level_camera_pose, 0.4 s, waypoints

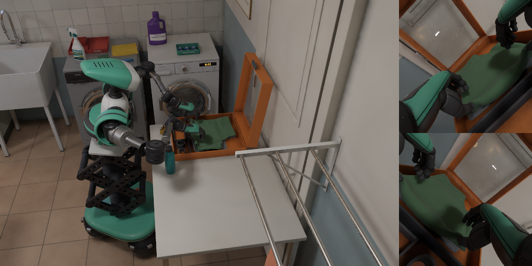R -32 1338 1665, 27 96 4, 90 -27 34, 32, tips 15 23 124, 21 70 125, 4 70 126, -13 70 121, -28 72 109. L -61 1337 1853, 27 96 2, -96 27 8, 32, tips 15 -23 124, 21 -70 125, 4 -70 125, -12 -70 121, -27 -72 109. Base. Camera 1418, -1 62 79, 100 1 0
R492835666527596504590473534032t500500500i500500500m500500500r500500500l500500500 L485834713527596502404527508032t500500500i500500500m500500500r500500500l500500500 B500500500

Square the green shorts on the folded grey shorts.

R492822666527596503590473534031i500501500 L485821713527596502404527508031
